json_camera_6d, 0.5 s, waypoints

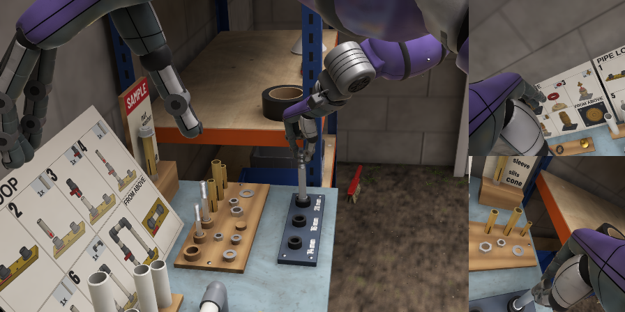R 133 -4 1042, 7 89 45, -62 -32 72, 5, tips 15 32 125, 16 59 127, 7 45 62, -10 43 56. L -91 -19 378, 7 89 45, 99 -10 3, 96, tips 15 12 123, 21 -106 124, 4 -106 125, -13 -107 122. Base. Camera 597, -7 -89 -45
{"right": {"position": [0.133, -0.004, 1.042], "rotation": [-0.782, 0.334, -0.527, -0.619, -0.317, 0.718], "gripper": 0.005, "thumb": [0.015, 0.032, 0.125], "index": [0.016, 0.059, 0.127], "middle": [0.007, 0.045, 0.062], "ring": [-0.010, 0.043, 0.056]}, "left": {"position": [-0.091, -0.019, 0.378], "rotation": [-0.077, -0.449, 0.890, 0.994, -0.101, 0.035], "gripper": 0.096, "thumb": [0.015, 0.012, 0.123], "index": [0.021, -0.106, 0.124], "middle": [0.004, -0.106, 0.125], "ring": [-0.013, -0.107, 0.122]}, "base": [0.000, 0.000, 0.000]}

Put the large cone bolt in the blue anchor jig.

{"right": {"position": [0.135, -0.022, 1.028], "rotation": [-0.782, 0.334, -0.526, -0.619, -0.316, 0.719], "gripper": 0.018, "thumb": [0.015, 0.023, 0.124], "index": [0.015, 0.069, 0.125], "middle": [0.007, 0.044, 0.066], "ring": [-0.010, 0.042, 0.060]}, "left": {"position": [-0.092, -0.019, 0.378], "rotation": [-0.077, -0.449, 0.890, 0.994, -0.101, 0.035], "gripper": 0.096, "thumb": [0.015, 0.012, 0.123], "index": [0.021, -0.106, 0.124], "middle": [0.004, -0.106, 0.125], "ring": [-0.013, -0.107, 0.122]}, "base": [0.000, 0.000, 0.000]}
